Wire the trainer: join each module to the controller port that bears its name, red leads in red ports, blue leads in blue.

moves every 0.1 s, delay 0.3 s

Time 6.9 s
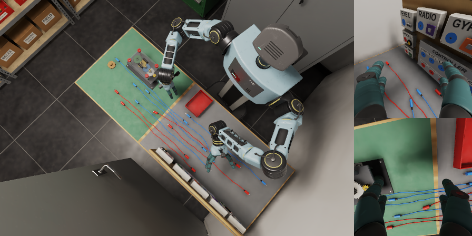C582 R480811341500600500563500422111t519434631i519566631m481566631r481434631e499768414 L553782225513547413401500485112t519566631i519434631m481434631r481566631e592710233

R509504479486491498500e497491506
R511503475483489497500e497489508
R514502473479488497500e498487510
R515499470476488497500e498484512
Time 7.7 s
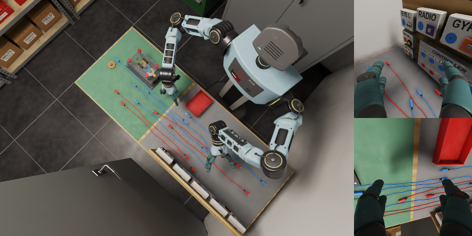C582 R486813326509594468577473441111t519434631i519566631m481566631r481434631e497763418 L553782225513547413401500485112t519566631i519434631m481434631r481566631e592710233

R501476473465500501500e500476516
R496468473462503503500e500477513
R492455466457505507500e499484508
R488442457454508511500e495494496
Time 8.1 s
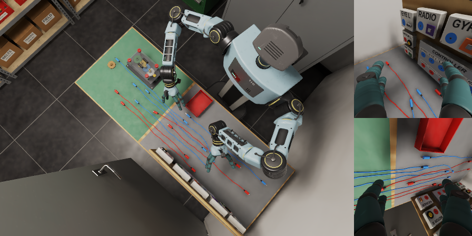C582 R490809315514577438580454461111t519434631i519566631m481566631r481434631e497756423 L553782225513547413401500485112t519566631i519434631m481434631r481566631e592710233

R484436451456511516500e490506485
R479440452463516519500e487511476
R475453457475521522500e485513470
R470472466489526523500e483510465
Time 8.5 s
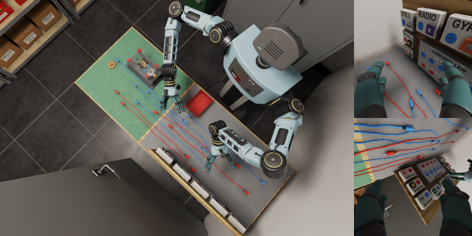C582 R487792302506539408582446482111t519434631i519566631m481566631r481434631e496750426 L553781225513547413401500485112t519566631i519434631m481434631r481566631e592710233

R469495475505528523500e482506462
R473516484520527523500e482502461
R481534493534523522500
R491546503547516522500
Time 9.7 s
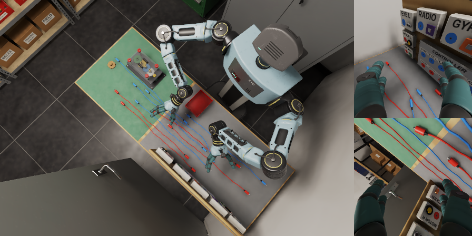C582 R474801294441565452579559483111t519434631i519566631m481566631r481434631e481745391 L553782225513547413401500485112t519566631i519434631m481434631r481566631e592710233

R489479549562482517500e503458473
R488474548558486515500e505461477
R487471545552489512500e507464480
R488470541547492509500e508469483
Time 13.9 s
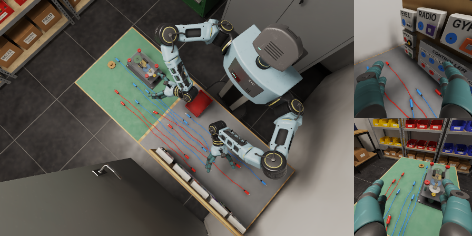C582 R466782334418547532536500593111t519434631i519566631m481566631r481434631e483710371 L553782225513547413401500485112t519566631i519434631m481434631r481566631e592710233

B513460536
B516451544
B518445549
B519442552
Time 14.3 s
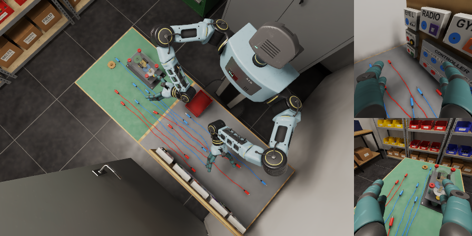C582 R460781331416546528531500595111t519434631i519566631m481566631r481434631e477710370 L553782227518547414402500479112t519566631i519434631m481434631r481566631e592710237

B519443552
B518447549
B515454543
B512462534
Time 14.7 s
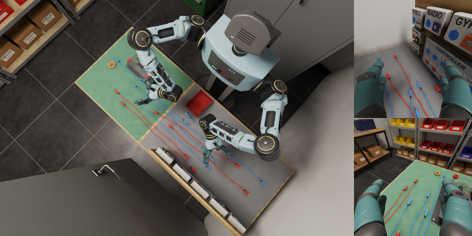C582 R442782325413547515517500599111t519434631i519566631m481566631r481434631e455710365 L549782236531547417406500465112t519566631i519434631m481434631r481566631e587710250

B509473524
R504498500 B505485513
hold
hold
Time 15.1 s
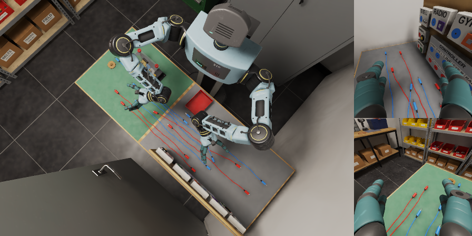C582 R428782317412547504505500600111t519434631i519566631m481566631r481434631e435710357 L546781241541547422411500454112t519566631i519434631m481434631r481566631e582710261

hold
hold
hold
hold
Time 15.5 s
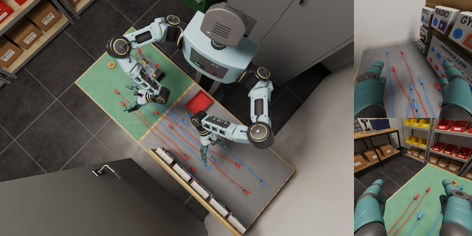C582 R428781315412547503503500600111t519434631i519566631m481566631r481434631e432710355 L547782241541547422412500453112t519566631i519434631m481434631r481566631e581710262

hold
hold
hold
R502507502500503500500t500512500i500488500m500488500r500512500 Lt500488500i500512500m500512500r500488500
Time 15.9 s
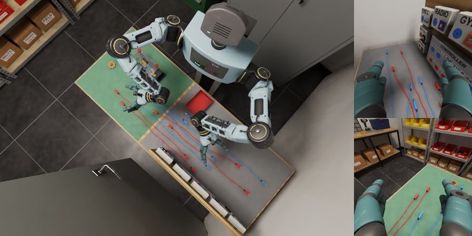C582 R427782315412547503503500600111t519434631i519566631m481566631r481434631e432710356 L546782242542547422412500453112t519566631i519434631m481434631r481566631e581710262

R503517502500506500500
R505530503500511500500t500511500i500489500m500489500r500511500 Lt500489500i500511500m500511500r500489500
R507539503500515500500t500510499i500490499m500490499r500510499 Lt500489499i500510499m500510499r500490499
R509546504500518500500t500511498i500489500m500489500r500511500 Lt500489498i500511500m500511500r500489500
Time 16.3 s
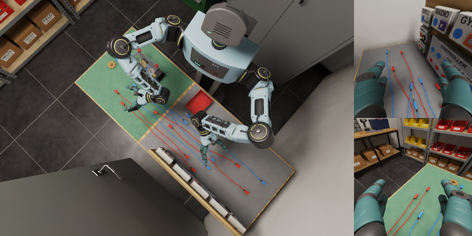C582 R428783316412547505505500600103t519441632i519560632m481560632r481440632e432710355 L546782242541547422412500453104t519559632i519440632m481440632r481560632e581710262

R510549505500519500500t500511493i500489495m500489495r500511495 Lt500489492i500511495m500511495r500489495
R510551506499519500500t500515485i500488488m500488488r500512488 Lt500485484i500512488m500512488r500488488
R509551506499519500500t500515483i500483482m500483482r500517482 Lt500485483i500517482m500517482r500483482
R506550506499516499500t500512487i500486485m500486485r500514485 Lt500488487i500514484m500514484r500486484
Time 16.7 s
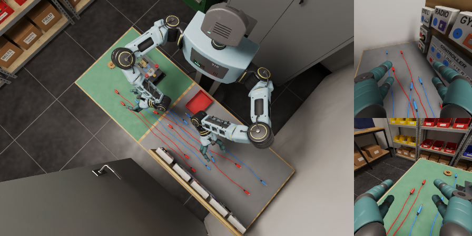C582 R430796317414546520523500597076t519455630i519547631m481547631r481453631e435720348 L546782241541547422412500453076t519545630i519453631m481453631r481547631e581710263

R503547506500513499500t500508491i500490488m500490488r500510488 Lt500492492i500511488m500511488r500489488
R499541506500509499500t500503497i500493493m500493493r500507493 Lt500497497i500507493m500507493r500493493
R496534506t500502498i500498497m500498497r500502497 Lt500498498i500502497m500502497r500498497
R496525505499502500500i500501500m500501500r500499500 Lt500499500i500501500m500501500r500499500
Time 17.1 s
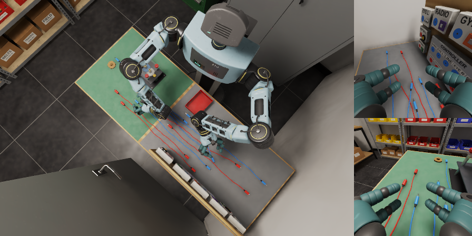C582 R433814319420546538543500590041t519472612i519529615m481529615r481471615e439736342 L546782242541547422412500453041t519527612i519471614m481471614r481529614e581710263

R496516505t500505498i500494498m500494498r500506498 Lt500495498i500506498m500506498r500494498
R498508503t500501500i500498499m500498499r500502499 Lt500499500i500501500m500501500r500499500
R499503502t500505498i500492496m500492496r500508496 Lt500496498i500506497m500506497r500494497
Rt500498501i500501500m500501500r500499500 Lt500502501i500498500m500498500r500502500
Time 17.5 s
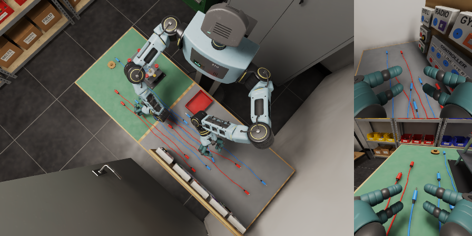C582 R432825320423546544549500587034t519475609i519526610m481526610r481474610e443745341 L546782242541547422412500453034t519524609i519475610m481475610r481525610e581710263

Li500498500m500498500r500502500
Rt500497501
Lt500501500
R498502502t500505500i500495500m500495500r500505500
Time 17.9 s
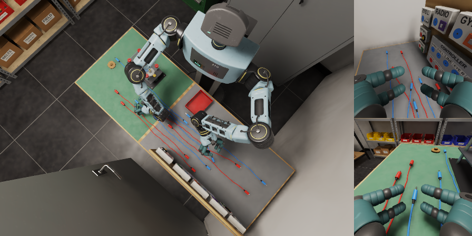C582 R431827321423546544549500587027t519478609i519521608m481521608r481479608e443747341 L546782242541547422412500453028t519522609i519478609m481478609r481522609e581710263

R494507505t500505500
R490512508t500505500i500495500m500495500r500505500e499504503
R488516509t500502498i500497498m500497498r500503498e499506504
R489516508t500508495i500488493m500488493r500512493e501507502
R493514505499500499500t500503499i500496498m500496498r500504498
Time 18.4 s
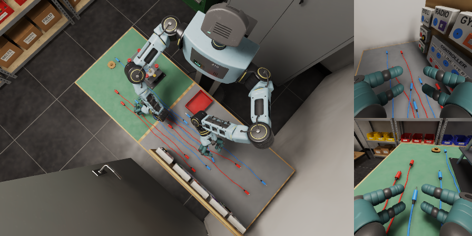C582 R430828321423546543549500587024t519479609i519520609m481520609r481480609e443747341 L546782242541547422412500453032t519524609i519476609m481476609r481524609e581710263

R497511503t500507496i500490494m500490494r500510494
R499509502t500498503i500504504m500504504r500496504
R500506501500500500500i500505504m500505504r500495504
hold
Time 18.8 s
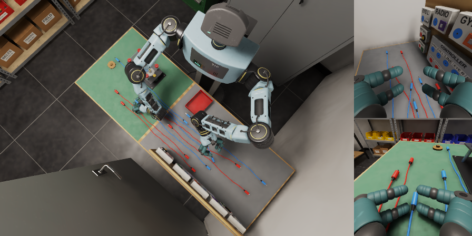C582 R427833324423547544549500587010t519485606i519512605m481512605r481488605e443749342 L546782242541547422412500453032t519524609i519476609m481476609r481524609e581710262

hold
hold
Rt500505500i500495500m500496501r500504501
Ri500495500
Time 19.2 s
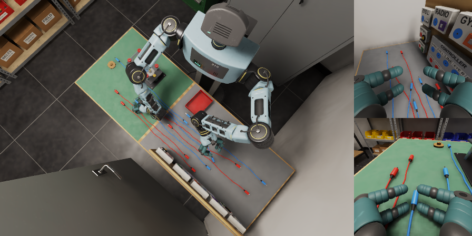C582 R426835324423547544549500587015t519484609i519515608m481514608r481485608e443751342 L546782242541547422412500453032t519524609i519476609m481476609r481524609e581710263

Rt500505500i500495500r500504501
Rt500505500i500495500m500495500r500505500
Rt500505500i500495500m500495500r500505500
Rt500505500i500495500m500495500r500505500
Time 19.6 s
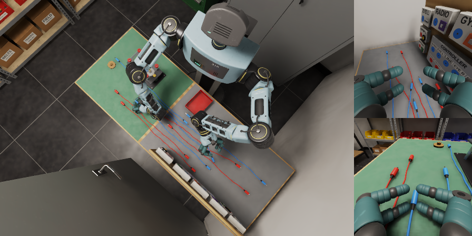C582 R426835324423547543549500587008t519488609i519512609m481512609r481488609e443751342 L546782242541547422412500453032t519524609i519476609m481476609r481524609e581710262

Rt500504500i500495500m500501500r500499500
R500501502t500504496i500494495m500493494r500507494
Rt500506494i500491491m500489491r500511491
Rt500502496i500496495m500494495r500507495
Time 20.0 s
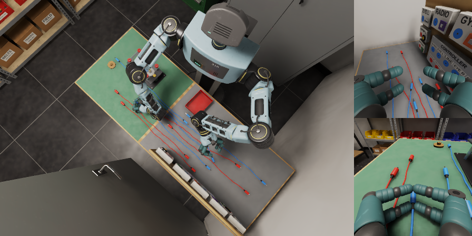C582 R426835324423547543549500587000t519493610i519507609m481509610r481490610e443751342 L546782241541547422412500453032t519524609i519476609m481476609r481524609e581710262

R500499502t500509492i500486488m500484487r500517487
R499494503t500515486i500479477m500477475r500524475
R495488506t500516484i500478474m500475471r500525471
R486481514500502500500m500475470r500525470
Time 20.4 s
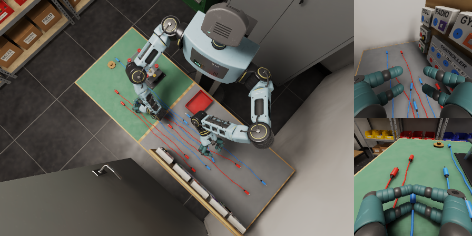C582 R426835324423547543549500587000t519494607i519506607m481509608r481491608e443751342 L546782242541547422412500453032t519524609i519476609m481476609r481524609e581710262

R476479524500505500500t500515485
R466483534500510500500r500525469
R459490540500514500500e473493533
R456496544500517500500e475498536
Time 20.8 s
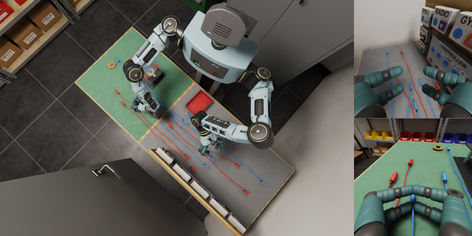C582 R423831326424547544550500587000t519496606i519505607m481509609r481491609e440748344 L546782241541547422412500453032t519524609i519476609m481476609r481524609e581710263

R454498545500518500500e477503540
R454499546500518501500e481504539
R454499546501517501500
R455499546501517501500e489504531
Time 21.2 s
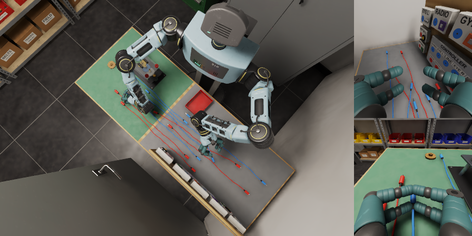C582 R410828340432548556564500577000t519496606i519505607m481509609r481491609e431744354 L546782242541547422412500453032t519524609i519476609m481476609r481524609e581710263

R455499545500517500500e491506530
R455499545500518500500
R455499545500517500500
R459502541500515501500
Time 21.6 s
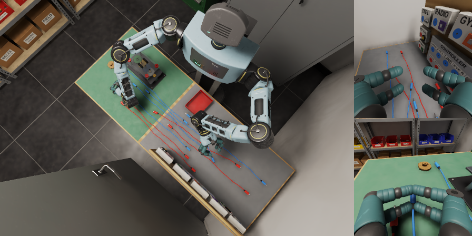C582 R394828355445547569578500562000t519496606i519505607m481509609r481491609e425745367 L546781242541547422412500453032t519524609i519476609m481476609r481524609e581710263

R464507536500512501500e503515508
R472513527e505521501
R481518519500503500500
R490516510
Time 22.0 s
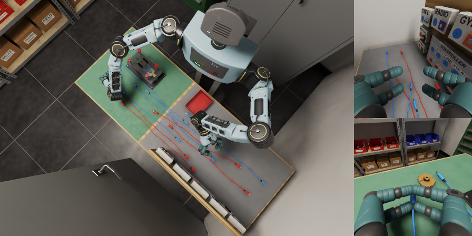C582 R379829370460547579589500545000t519496606i519505607m481509609r481491609e423747375 L546781242541547422412500453032t519524609i519476609m481476609r481524609e581710262

R497512504i500479475r500525470
Rt500510491i500484483m500479479r500520479
Rt500499499i500497496m500493493r500507493
Rt500490502i500509501m500504499r500495499
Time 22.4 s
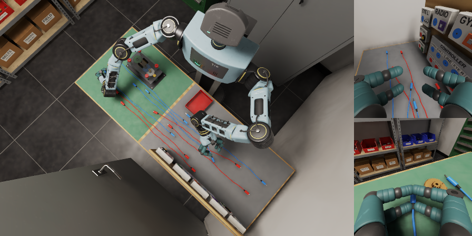C582 R372834377464547581591499541000t519496606i519505607m481509609r481491609e425753375 L546781242541547422412500453032t519524609i519476609m481476609r481524609e581710263

Rt500490502i500510502m500506500r500493500
Rm500507501r500493501
R501499501t500497501r500494501
Rm500504501
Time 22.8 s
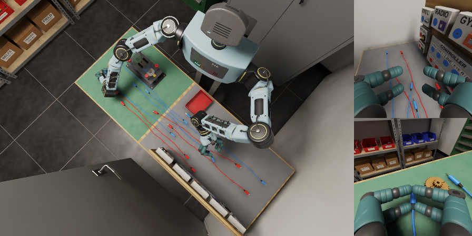C582 R372835377464547581591500541002t519490607i519508607m481510608r481490608e426755374 L546781242542547422412500453032t519524609i519476609m481476609r481524609e581710263

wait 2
Rr500499501
R501495500r500500501
R502490500m500500501
R503482500m500499500r500501500
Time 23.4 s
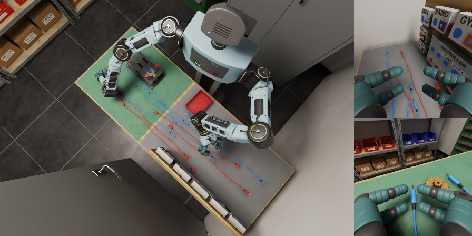C582 R372835377464547581591500541013t519485609i519515609m481516609r481483609e426755374 L546782242542547422412500453032t519524609i519476609m481476609r481524609e581710263

R505476501t500493501i500507501m500505500r500495500
R511469500t500491501i500510501m500508500r500493500
R518463499t500492500
R523459498i500505500
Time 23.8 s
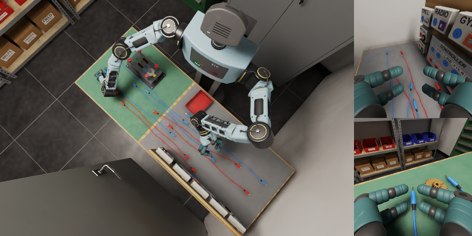C582 R372833377464547580591499541013t519485609i519515609m481517610r481483609e424752376 L546782242542547422412500453032t519524609i519476609m481476609r481524609e581710263

R525459498
R521466499
R516475499
R509485500
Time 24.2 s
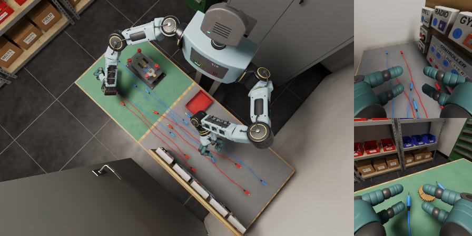C582 R377822376463547580591500542031t519476609i519524610m481524610r481477610e421744384 L546781242542547422412500453032t519524609i519476609m481476609r481524609e581710263

hold
hold
hold
hold
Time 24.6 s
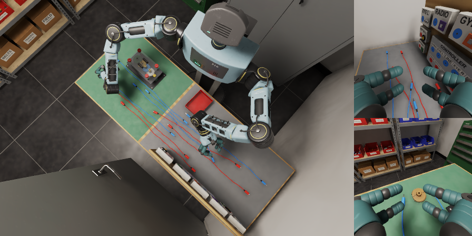C582 R382812376463547580591500542032t519476609i519524609m481525610r481476610e420739390 L546781242542547422412500453032t519524609i519476609m481476609r481524609e581710263

hold
R502499500
hold
R502499500
Re500497497
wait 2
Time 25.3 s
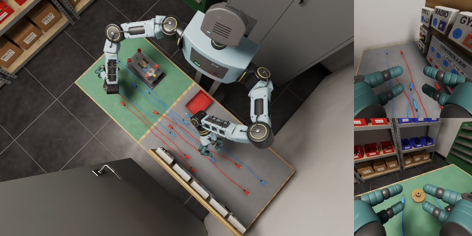C582 R383812376464547581591500541032t519476609i519524609m481525610r481476610e420739390 L546781242542547422412500453032t519524609i519476609m481476609r481524609e581710263

hold
R506496494500497500500 L502504500
R512492487500493500500 L502508500500501500500
R520486477499487501500 L503514500
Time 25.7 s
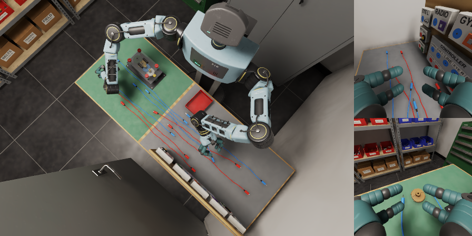C582 R383812376464547581591500541032t519476609i519524609m481525610r481476610e420738389 L546781242542547422412500453032t519524609i519476609m481476609r481524609e581710263

R525482470500483501500 L504519499500502500500
R530479464500480500500 L505523499500502500500
R532477461500479500500 L505525499500503500500
R533477459500478500500 L505526499500503500500
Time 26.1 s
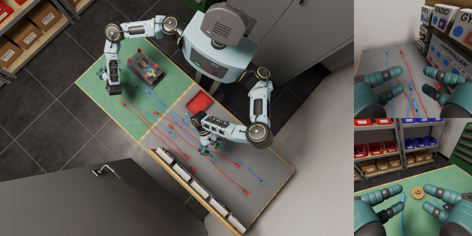C582 R386810372458547578588500548032t519476609i519524609m481525610r481476610e420737389 L546784242541547422411500453032t519524609i519476609m481476609r481524609e580711262

R533477458500478500500e501488476 L505526499500503501500
R533477458500478500500e502482471 L504526499500503501500
R534477458500478500500e504478467 L504526500500503501500e496509498
R534477459500478500500e506478467 L505525499500503500500e494515499
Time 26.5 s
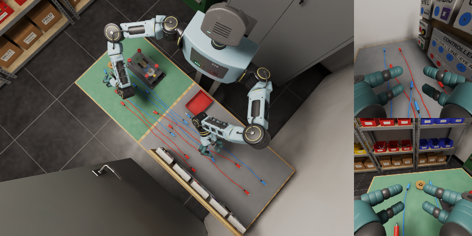C582 R395802358440547564573500568032t519476609i519524609m481525610r481476610e419735387 L547792241539547421410500456032t519524609i519476609m481476609r481524609e578716261

R534477459500478500500e508480467 L504525500
R534477459500477500500e509480469 L504525500500503500500
R534477458500477500500 L504526500
R534477458500477500500 L504526499501503500500e500521499
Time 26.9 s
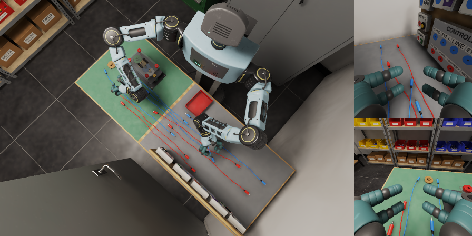C582 R406795343425548546553501585032t519476609i519524609m481525610r481476610e420728377 L548801240536547419409500459032t519524609i519476609m481476609r481524609e576721261

R534477459500478501500 L504526499501503500500
R531480463500480501500 L505527497e511528498
R526482468500483500500 L505529496500502501500e513532499
R519488478500488500500 L505530494e514532500
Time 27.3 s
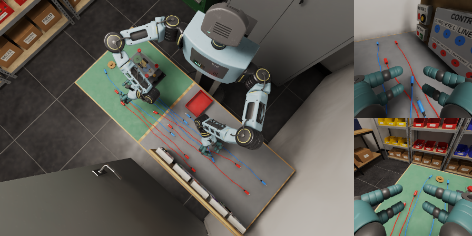C582 R418787328415548524528501596032t519476609i519524609m481525610r481476610e424722367 L549810240534547418408500461032t519524609i519476609m481476609r481524609e574727261

R512492486500492500500 L505529493e511530502
R506496494 L504523494e509523502
R502498498 L503516496500501500500e508517502
L502508498
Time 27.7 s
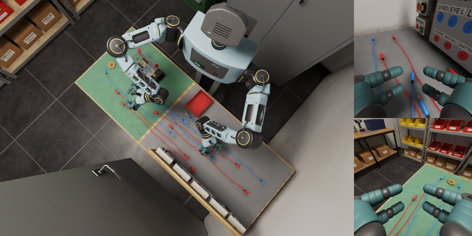C582 R427781316412547506507500600032t519476609i519524609m481525610r481476610e427718360 L551820238532547418407500463032t519524609i519476609m481476609r481524609e578737260

hold
hold
hold
hold
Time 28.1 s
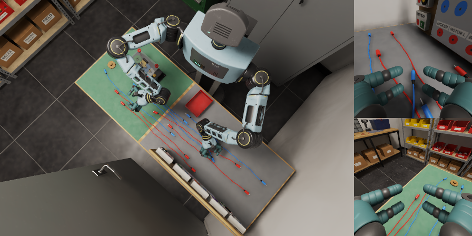C582 R428780314412547503503500600032t519476609i519524609m481525610r481476610e428718359 L552827236532547418407500464032t519524609i519476609m481476609r481524609e581744261

hold
hold
R500500501
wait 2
L501503497t500495500i500505500m500505500r500495500
R500499502 L503506493e505508501
L504509490t500495500i500505500m500505500r500495500e506512502
L505510489499499500500t500495500i500505500m500505500r500495500e508512502
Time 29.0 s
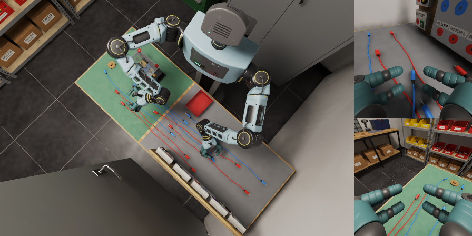C582 R428780314412547503503500600032t519476609i519524609m481525610r481476610e428718359 L552827236532547418407500464032t519524609i519476609m481476609r481524609e581744261

L505511489t500497500i500503500m500503500r500497500e507511502
L505511491t500495497i500508496m500508496r500492496e506512503
L503511494t500498500i500502500m500502500r500498500e505512503
L502511497t500495497i500508496m500508496r500492496e504513504
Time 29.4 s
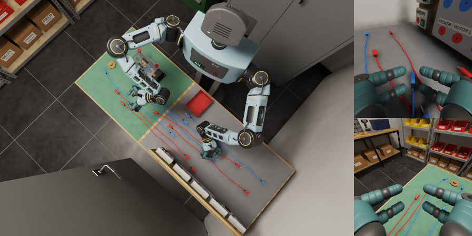C582 R428780314412547503503500600032t519476609i519524609m481525610r481476610e428718359 L553830233532547418407500463019t519517609i519482609m481482609r481518609e583747261

L502510499t500501502i500499502m500499502r500501502e504511503
L501507500e503509503
Lt500502502e502506502
hold
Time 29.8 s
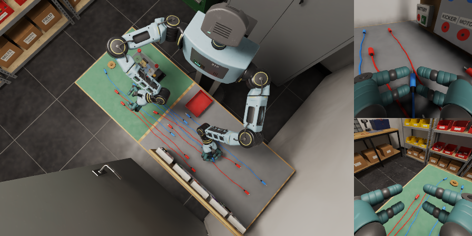C582 R428780314412547503503500600032t519476609i519524609m481525610r481476610e428718359 L554834230533546418407500463009t519513607i519488607m481488607r481512607e584751262

Lm500498501
Lr500502501
Lt500495500i500505500m500504501r500496501
hold
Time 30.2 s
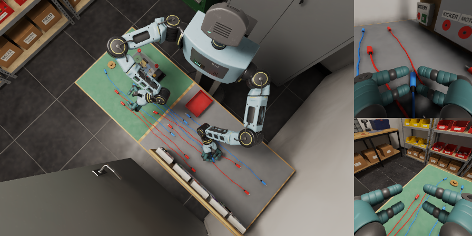C582 R428780314412547503503500600032t519476609i519524609m481525610r481476610e428718359 L554835230533546418407500463013t519515609i519486609m481486608r481514608e586753263

Lt500495500i500505500
Lt500495500i500505500m500505500r500495500
Lt500495500i500505500m500501500r500499500
Lt500495500i500505500m500500499r500500499
Lt500497496i500506495m500508494r500492494
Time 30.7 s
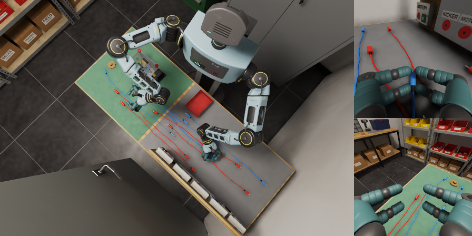C582 R428780314412547503503500600032t519476609i519524609m481525610r481476610e428718359 L554835230532546418407500463004t519510609i519490609m481489609r481511609e586753263

Lt500495494i500509491m500512491r500488491
Lt500498497i500505495m500507496r500493496
Lt500496497i500507495m500509494r500491494
Lt500489491i500516485m500519484r500481484
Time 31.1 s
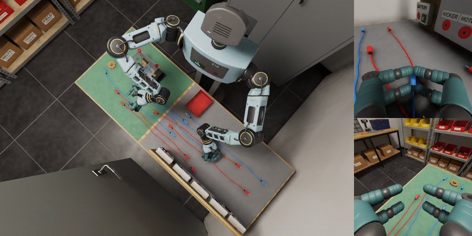C582 R428780314412547503503500600032t519476609i519524609m481525610r481476610e428718359 L554835230532547418407500463000t519506609i519493610m481490609r481510609e586753263

L502495503t500484484i500522474m500525472r500475472e506501500
L504488506t500484484i500522474m500525471r500475471e513500500
L509479512500498500500m500525470r500475470e518497499
L514475520500495500500m500525469e517493498
L520480526500489500500
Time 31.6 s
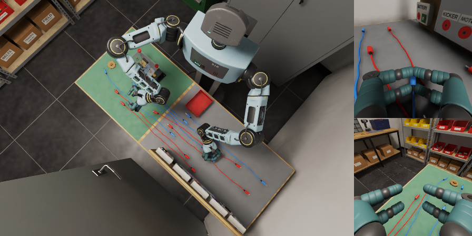C582 R428780314412547503503500600032t519476609i519524609m481525610r481476610e428718359 L554835231532547418407500463000t519504607i519496607m481491609r481509609e586753263

L523488530499483500500
L524495532499479500500e498507502
R500500500 L524498533499478499500
L524499534500477499500e496508503
